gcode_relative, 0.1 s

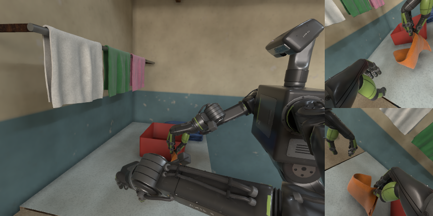R 441 99 183, 25 3 -97, 96 14 25, 0, tips 16 37 125, 22 52 126, 3 48 126, -13 47 121, -28 49 109. L 510 299 137, 9 -28 -96, -72 65 -25, 40, tips 15 -19 124, 21 -74 125, 4 -74 125, -13 -75 121, -28 -76 110. Base. Camera 347 701 487, 23 -95 -21, -97 -24 4

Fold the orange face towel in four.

T1 G91 G1 X1.6 Y-3.1 Z11.4 A0.0 B-0.9 C-0.6 S0.0
